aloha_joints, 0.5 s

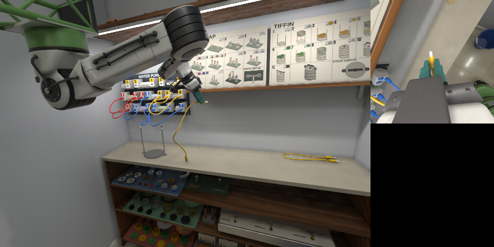R joints 85 107 -93 129 68 -72 104, 803 -265 363, 45 -31 -84, -76 -63 -17, 14. Torso joints 452. Base. Camera -27 -503 476, 90 36 -26, 35 -93 -7
[1.485, 1.871, -1.616, 2.251, 1.191, -1.264, 1.816, 0.14, 0.452, 0.000, 0.000, 0.000]

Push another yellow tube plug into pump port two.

[1.542, 1.850, -1.233, 2.324, 1.524, -1.182, 1.411, 0.00, 0.452, 0.000, 0.000, 0.000]
